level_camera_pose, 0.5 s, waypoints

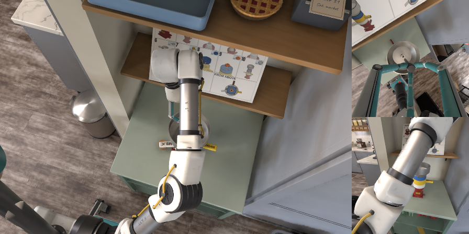R 42 996 409, 24 96 -16, 18 -20 -96, 19, tips 0 -15 199, 14 9 199, -13 8 199. Base. Camera 1474, 0 93 38, 100 0 0
R510749352524596484518480404019t500500500i500500500m500500500 B500500500

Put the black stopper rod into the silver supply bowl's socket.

R513762352525595484518479404004t500515495i482489493m520486491
